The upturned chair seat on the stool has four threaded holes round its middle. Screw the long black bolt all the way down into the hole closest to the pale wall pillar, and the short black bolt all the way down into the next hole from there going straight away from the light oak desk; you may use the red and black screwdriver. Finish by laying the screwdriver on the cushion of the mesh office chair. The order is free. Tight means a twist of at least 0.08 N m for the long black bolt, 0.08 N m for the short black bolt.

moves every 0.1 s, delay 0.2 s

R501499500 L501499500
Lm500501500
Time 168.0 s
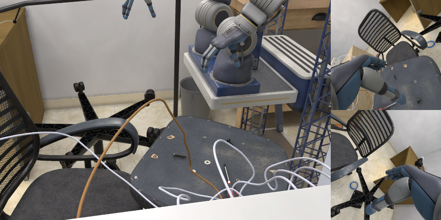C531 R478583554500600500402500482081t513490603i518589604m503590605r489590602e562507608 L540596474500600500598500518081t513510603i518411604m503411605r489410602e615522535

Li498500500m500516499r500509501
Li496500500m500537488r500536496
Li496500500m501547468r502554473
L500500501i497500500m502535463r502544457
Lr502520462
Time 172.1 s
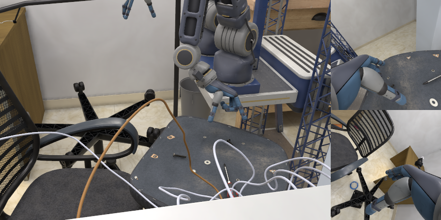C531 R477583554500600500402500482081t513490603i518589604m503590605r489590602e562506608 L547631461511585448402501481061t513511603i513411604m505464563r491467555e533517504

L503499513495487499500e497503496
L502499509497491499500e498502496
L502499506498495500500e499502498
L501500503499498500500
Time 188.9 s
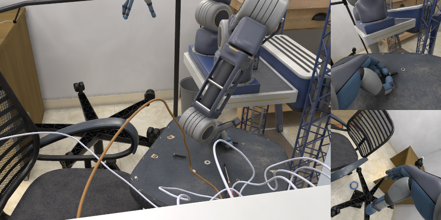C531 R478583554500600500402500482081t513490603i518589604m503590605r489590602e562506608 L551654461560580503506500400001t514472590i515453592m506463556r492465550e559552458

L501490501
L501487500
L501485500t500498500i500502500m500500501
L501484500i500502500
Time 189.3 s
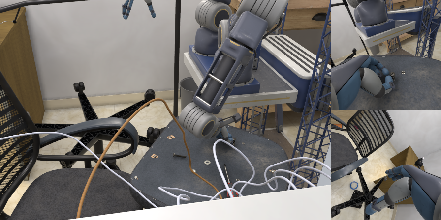C531 R478583554500600500402500482081t513490603i518589604m503590605r489590602e562506608 L551650461560580503506500400000t515471589i516454591m506463556r492465550e559549460

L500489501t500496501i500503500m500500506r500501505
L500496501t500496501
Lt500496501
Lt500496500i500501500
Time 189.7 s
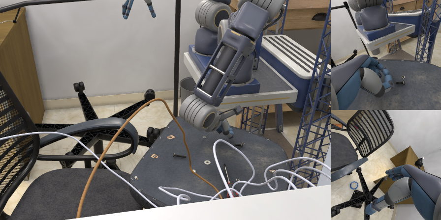C531 R478583554500600500402500482081t513490603i518589604m503590605r489590602e562506608 L551646461560580503506500400000t515468590i516457591m506464561r492466554e560546462

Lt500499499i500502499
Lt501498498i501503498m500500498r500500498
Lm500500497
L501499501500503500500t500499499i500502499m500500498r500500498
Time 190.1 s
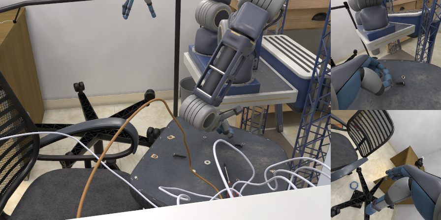C531 R478583554500600500402500482081t513490603i518589604m503590605r489590602e562506608 L551646461560580503506500400000t514466590i516457591m506463562r492466555e560546462

L501497501500509500500t500503500i499497500r500500499
L502496501500517500500t499509502i498490501m500500502r500500501
L503495501500525500500t500510501i499487501r500500502
L503494501500530500500t500508500i499490500
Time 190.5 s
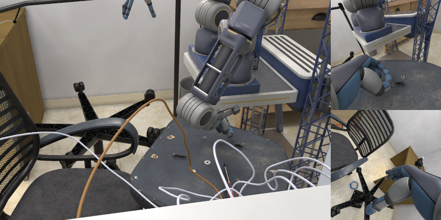C531 R478583554500600500402500482081t513490603i518589604m503590605r489590602e562506608 L551645461560580495492500400000t514469590i516454591m506463560r492466553e557544463

L503493501500531500500
L502493499500531500500e491488511
L499494495500531500500
L497495491500531501500
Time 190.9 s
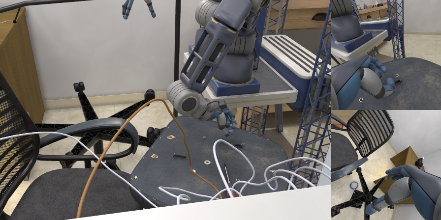C531 R478583554500600500402500482081t513490603i518589604m503590605r489590602e562506608 L552643460552580469449500414011t514477590i515444591m506463562r492466555e552539468

L495495489500531501500
L494495486500531500500e495491509
L492496482500532500500e498493507
L491497477500532500500e500493506
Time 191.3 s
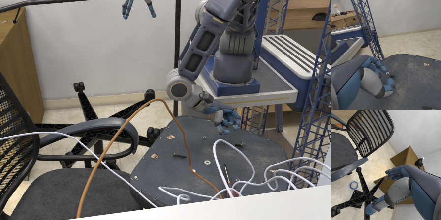C531 R477583554500600500402500482081t513490603i518589604m503590605r489590602e562506608 L549641454532580449415500447011t514477590i515444591m506463562r492466555e548534472

L487497470499531500500e502495505
L485497464499531500500e506496503
L485497462500531500500e509496502
L491498462500531500500e515495501
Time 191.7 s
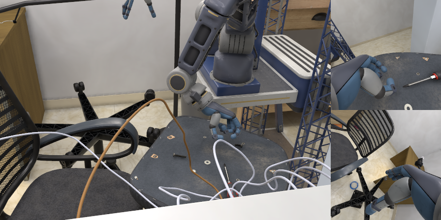C531 R477583554500600500402500482081t513490603i518589604m503590605r489590602e562506608 L543640441505580440400500492011t514477590i515444591m506463562r492466555e549532474

L506499464499531501500e526494502
L520499466499532501500e537493503
L530500468500532501500e546495503
L535501471500531500500e553498504
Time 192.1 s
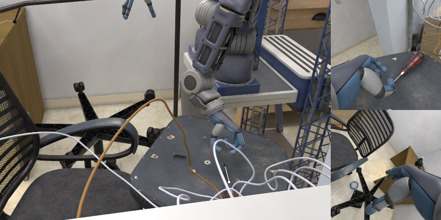C531 R478583554500600500402500482081t513490603i518589604m503590605r489590602e562506608 L543640425477580444408500538011t514477590i515444591m506463562r492466555e560530475

L536501478500531500500e558502507
L534501489500532501500
L532502508500532501500
L529503521500529501500
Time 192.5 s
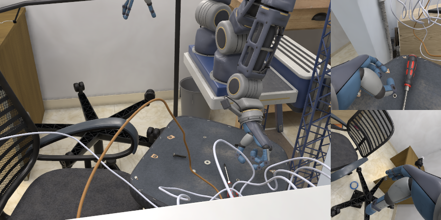C531 R478583554500600500402500482081t513490603i518589604m503590605r489590602e562506608 L557641416454580462436500577011t514477590i515444591m506463562r492466555e583530479

L523502523499525501500
L519502521499521501500e531504517
L515502520499521500500e510498509
L509503524500523500500e503498504
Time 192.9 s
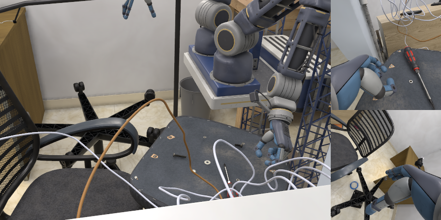C531 R478583554500600500402500482081t513490603i518589604m503590605r489590602e562506608 L566642426443580481469500595011t514477590i515444591m506463562r492466555e604532488

L503504529500525500500e503499503
L495504534500528500500e498500498
L488505537500531500500e488500491
L484506538501531500500e482501485
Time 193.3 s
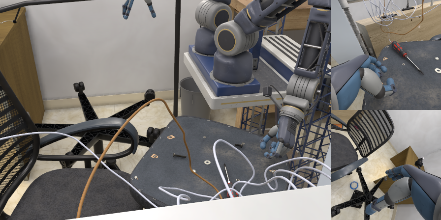C531 R478583554500600500402500482081t513490603i518589604m503590605r489590602e562506608 L567644439440580503505501600011t514477590i515444591m506463562r492466555e604532488

L484508537501529500500e480503483
L488510529500521500500e483506482
L493512517500511500500e488509483
L497508508500505500500e493507488
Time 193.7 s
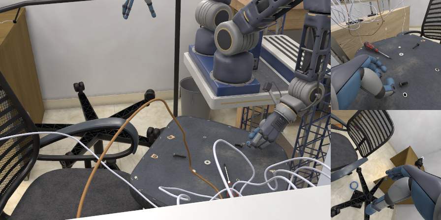C531 R478583554500600500402500482081t513490603i518589604m503590605r489590602e562506608 L561648454446580526544500590011t514477590i515444591m506463562r492466555e597533481

L499503503
hold
hold
L498503501
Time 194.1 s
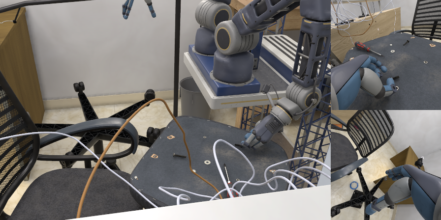C531 R478583554500600500402500482081t513490603i518589604m503590605r489590602e562506608 L560650456447580529548500588011t514477590i515444591m506463562r492466555e595535478

L496506502e495506493
L494509504e493508489
L494510504500499500500e494509489
L496509503
L498507502
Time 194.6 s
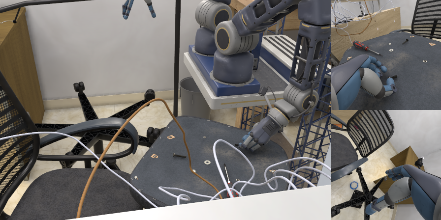C531 R478583554500600500402500482081t513490603i518589604m503590605r489590602e562506608 L558653457447580529548500588011t514477590i515444591m506463562r492466555e593538474

L499505501
L500504501
L500502501
L500502501r500500501
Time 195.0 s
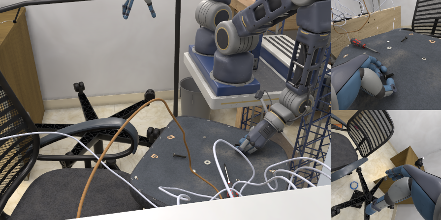C531 R478583554500600500402500482081t513490603i518589604m503590605r489590602e562506608 L557656458447580528547500588011t514477590i515444591m506463562r492467555e593540473

hold
hold
L500501501r500499501
Lt500495500i500505500
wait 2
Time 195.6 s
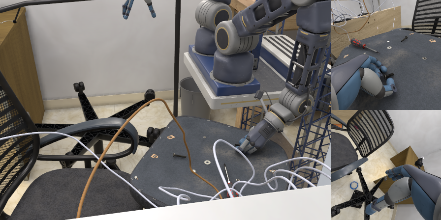C531 R478583554500600500402500482081t513490603i518589604m503590605r489590602e562506608 L557656458447580527547500588010t515476590i515445591m506463562r491467555e593540473

Li501505500
hold
Lt500499500i501505500
Lt500503500i500505500
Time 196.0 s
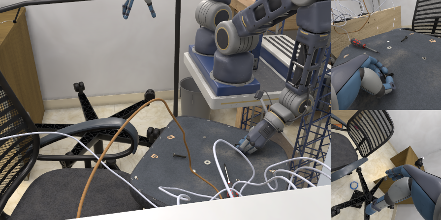C531 R478583554500600500402500482081t513490603i518589604m503590605r489590602e562506608 L557656458447580527547500588002t515472590i515451592m506463562r491466555e593540473

Lt500504500i500505500
Lt500501500i500503500
Lt500496499i500501499r500500499
Lt500494498i500502498m500500497r500500498
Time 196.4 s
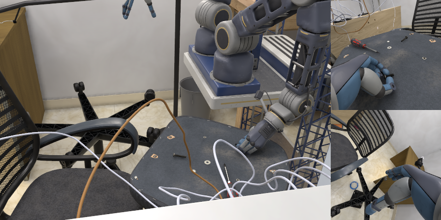C531 R478583554500600500402500482081t513490603i518589604m503590605r489590602e562506608 L557656458447580527547500588002t515475590i516456592m506463562r491466555e593540473

Lt501494498i501503498r500500497
hold
Lm500500497r500500498
Lr500500498
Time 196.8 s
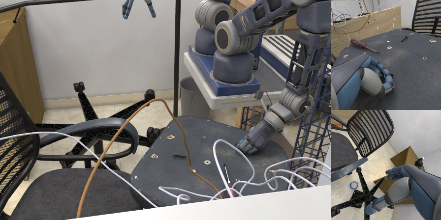C531 R478583554500600500402500482081t513490603i518589604m503590605r489590602e562506608 L557656458447580528547500588000t515471590i516457591m506463559r491466553e593540473

Lm500500497r500500498
L500500501i500503499m500500497r500500498
L501499501r500500498
L501498501
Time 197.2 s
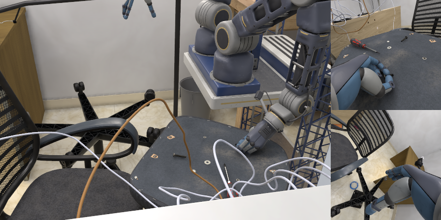C531 R478583554500600500402500482081t513490603i518589604m503590605r489590602e562506608 L556656458447580528547500588000t515470590i516456591m506463556r491466551e593540473

L500497501t500498500i500502499r500499499
L500496501m500500501
L501494500m500500502r500499500
L501492500r500500501
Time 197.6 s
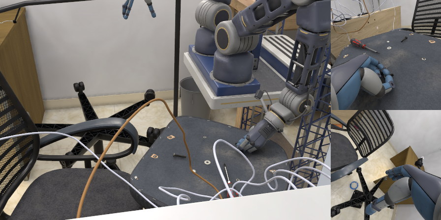C531 R478583554500600500402500482081t513490603i518589604m503590605r489590602e562506608 L556655458447580528547500588000t515471590i516457591m506463555r491465549e593539473

L500491500
L500490500
L501490501
L501493501
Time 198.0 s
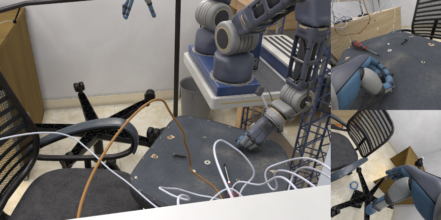C531 R478583554500600500402500482081t513490603i518589604m503590605r489590602e562506608 L556652458447580528547500588000t515470590i516457591m506463556r491465550e591536476

hold
L500499500
hold
L500499500500501500500
L501498499497506497500
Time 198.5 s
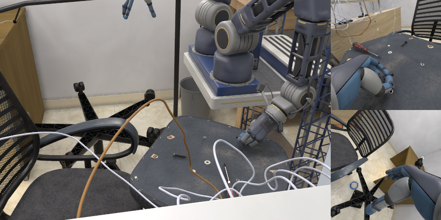C531 R478583554500600500402500482081t513490603i518589604m503590605r489590602e562506608 L557650458447580528547500588000t515470590i516457591m506463556r491465550e591535477

L501497498494511493500
L501496497491517489500
L501495496488522487500
L501494495486523486500
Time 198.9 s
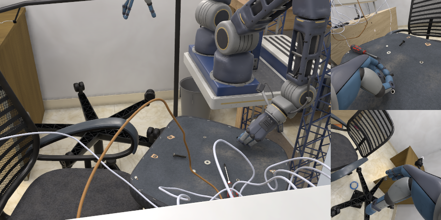C531 R478583554500600500402500482081t513490603i518589604m503590605r489590602e562506608 L557650457456585529557501582000t515471590i516457591m506463556r491465550e587532478

L502494495486523487500
L502494496485524489500
L502495496483524490500
L502495495482523492500
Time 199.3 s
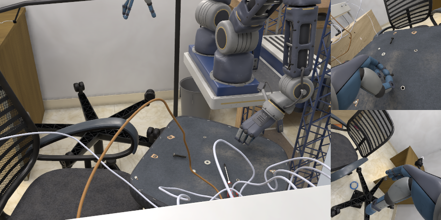C531 R478583554500600500402500482081t513490603i518589604m503590605r489590602e562506608 L558648455484597521582501557000t515471590i516457591m506463556r491465550e580526482

L503495495482523493500e501494509
L504495495481523495500e506496508
L505496495481523497500
L505496496481524499500
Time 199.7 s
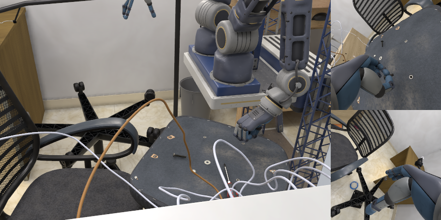C531 R478583554500600500402500482081t513490603i518589604m503590605r489590602e562506608 L560646452500600497597500525000t515471590i516457591m506463556r491465550e579524485

L506496497480524500500
L506496500480523502500
L506496504481523504500
L505497507481524505500e512505498
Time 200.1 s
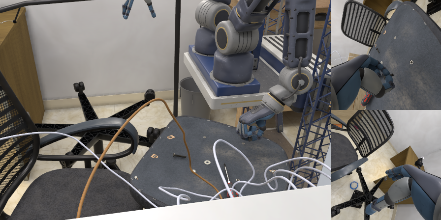C531 R478583554500600500402500482081t513490603i518589604m503590605r489590602e562506608 L562644449496595468599500489000t515471590i516457591m506463556r491465550e584524487

L504497509482524506500e510507495
L502497513483523509500e508508492
L499497518483523511500e509510491
L496498521484523511500e507512489
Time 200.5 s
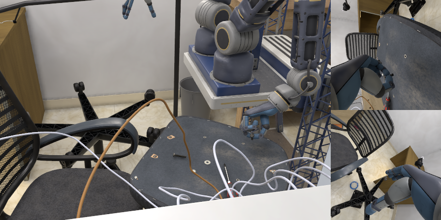C531 R478583554500600500402500482081t513490603i518589604m503590605r489590602e562506608 L563642452474582448589500455000t515470590i516457591m506463556r491465550e589526485

L496500520486522511500e509514488
L497508515490516508500e511518485
L499517509494509505500e508521481
L499520505497504502500e501521480
